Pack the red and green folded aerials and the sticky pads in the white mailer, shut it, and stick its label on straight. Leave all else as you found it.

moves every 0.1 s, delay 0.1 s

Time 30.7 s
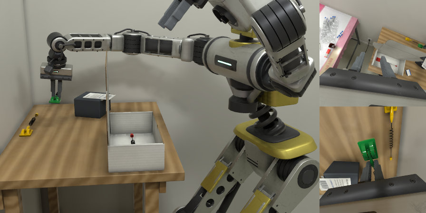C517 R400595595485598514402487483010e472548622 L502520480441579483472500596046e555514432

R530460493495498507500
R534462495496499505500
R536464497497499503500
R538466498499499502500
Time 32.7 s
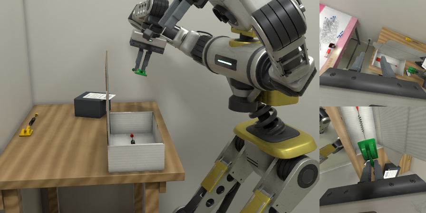C517 R482566557472596505405473485010e478524623 L502520481441579483472500596046e555514432

R526517458e490486441
R525516458501500499500
R523515459502500499500
R521514461502500499500
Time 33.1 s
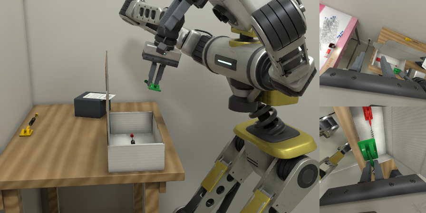C517 R494573539473596508404475486010e473517598 L502520480441579483472500596046e555514432

R516511469
R510507479501500499500
R505503490
hold
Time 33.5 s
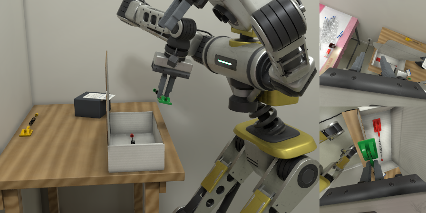C517 R501578526474596511404476485010e474517579 L502520480441579483472500596046e555514431

R500500500499500500500
hold
hold
B500500495
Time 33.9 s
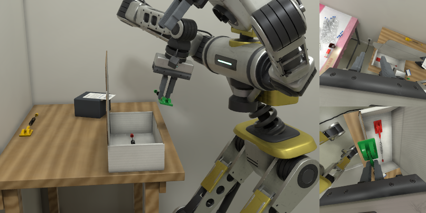C517 R501578525475596510404476485010e474517578 L502520481441579483472500596046e555514431

B500500485
B499500474
B499500464
L500500501 B498500454
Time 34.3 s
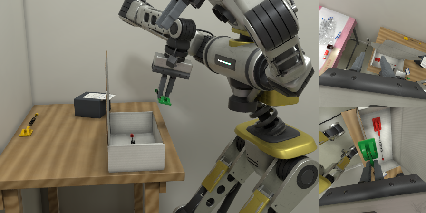C517 R501578528475596511403476489010e476517582 L499520484440579485476500597046e551514432

B498500446
R500500501 B498500439
B498500433
L499500500 B498500427
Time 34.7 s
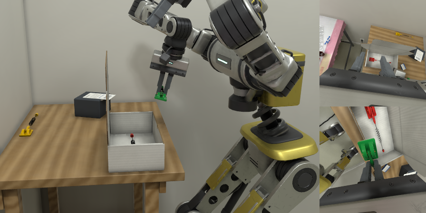C517 R500578540477596515403476505010e484517598 L491520497439579495492500600046e534514438

B498500424
L500500501 B497500422
B497500422
B498501422
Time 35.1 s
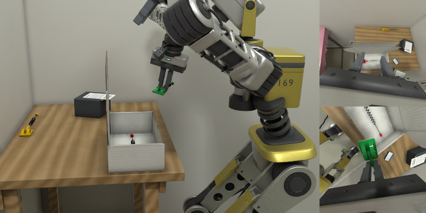C517 R502578558481596520407476527010e499517618 L483521517439579509515500599046e511514450

B498501425
B498500429
B498500434
L500500500 B498500440
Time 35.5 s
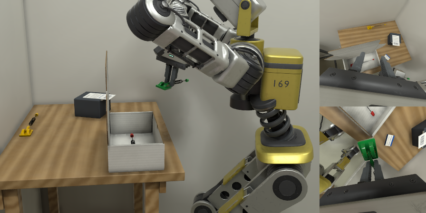C517 R507578574486596524415476548010e519517633 L480520539443579523537500593046e492514468

B498500448
L500500499 B499500457
B499500467
B499500477
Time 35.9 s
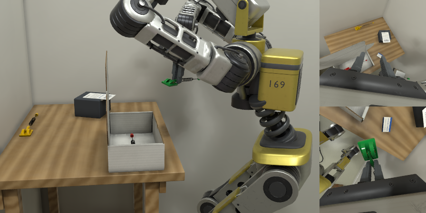C517 R514578585490596525424476561010e534517641 L481520555447579532552500585046e481514482

L500500499 B499500487
B497500496
R499500499 B486500500
R500499499 B471500500
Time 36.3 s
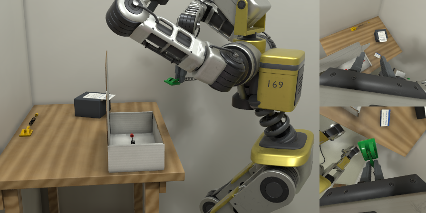C517 R516578588492596526427476564010e540517642 L482521559449579534556500583046e479514486

B457500500
B449500500
B447500500
B452500500
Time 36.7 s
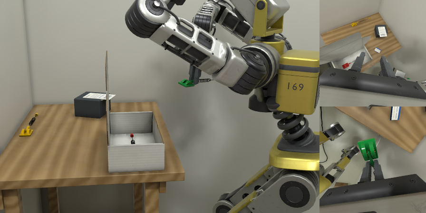C517 R531578580492596526427476564010e554517635 L497521551449579534556500583046e494514479

B463500500
B478500500
B493500502
B501500510
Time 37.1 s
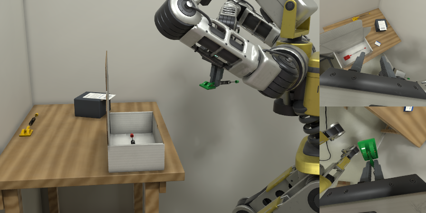C517 R547578572491596526427476564010e570517627 L513520544449579535556500583046e509514471

B502500523
L500500499 B501500537
R500500499 L501499498 B500500549
B500500559
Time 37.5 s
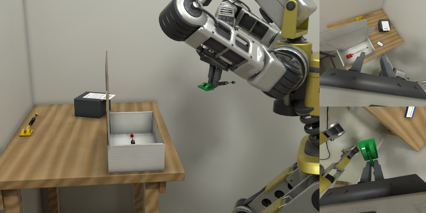C517 R544578569490596525423476559010e563517625 L511520538447579531550500586046e513514465

R500500499 L500500499 B499500567
B499500572
B500500573
B500500572
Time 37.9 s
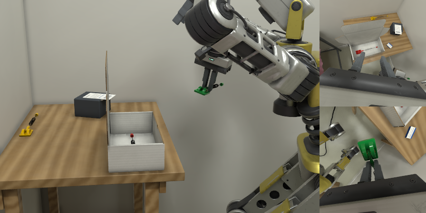C517 R537578555485596523413476543010e545517614 L512520518442579520532500595046e528514447

B500500569
B500500564
B500500555
B500500544
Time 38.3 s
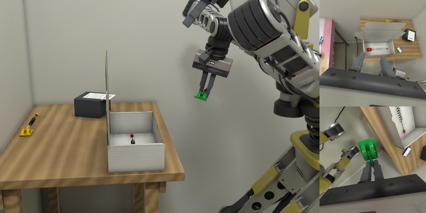C517 R534578539481596519406476524010e529517599 L517520498439579507512500599046e547514432

B500500532
B500500518
R500500501 L499500501
hold
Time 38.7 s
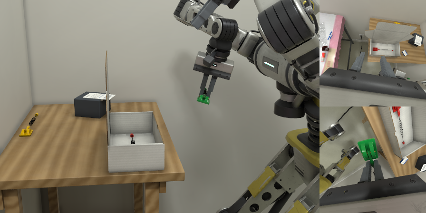C517 R533578532479596517404476514010e522517590 L520520489438579501501500600046e557514427

hold
hold
R492503499499498498500
R482507497497496495500
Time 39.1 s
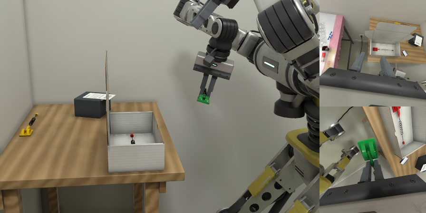C517 R533578532479596517404476514010e522517591 L520520489438579501501500600046e557514427

R470512495496494492500
R462515492496492491500
R458516488499492491500
R457515485502492491500
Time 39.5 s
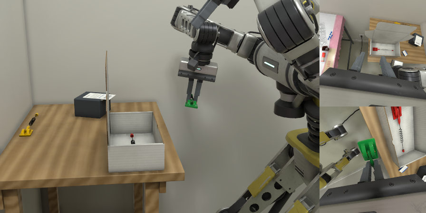C517 R521583530488599511401487506010e519525595 L520520489438579501501500600046e557514427

R457512481505492493500
R458510478507492496500
R460510477508492498500
R464511479507493500500
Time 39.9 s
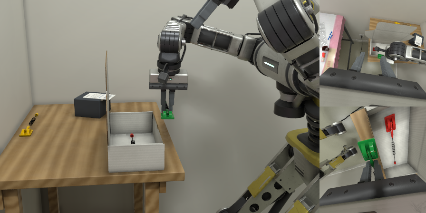C517 R502588522498599517400499494010e516532584 L520520489438579501501500600046e557514427

R475513485504496501500
R488514492502498501500
R495509496
hold
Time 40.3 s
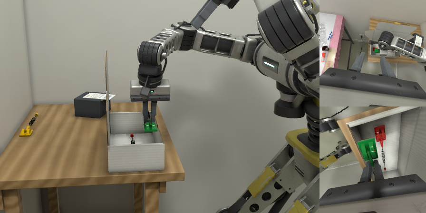C517 R491594516497597524401500487010e516537571 L520520489438579501501500600046e557514427

hold
hold
R500510500
R501522500
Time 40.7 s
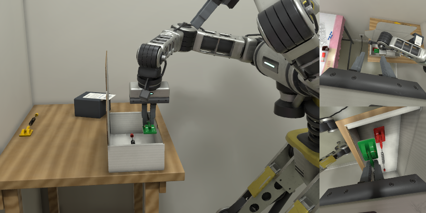C517 R490595515496597524401499487010e516537570 L520520489438579501501500600046e557514427

R501532500
R500537500
R500535500
R500529500
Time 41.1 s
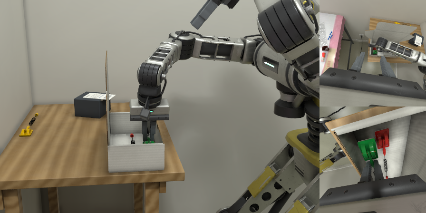C517 R491610515497597524401500487010e515543570 L520520489438579501501500600046e557514427

R500522499500500500500
R500516499
R500508500
hold
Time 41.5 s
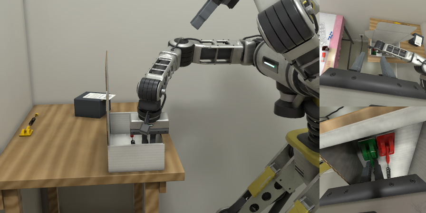C517 R491619515497597524401500487010e515549569 L520520489438579501501500600046e557514427

hold
hold
R500500500500500500511
hold
hold
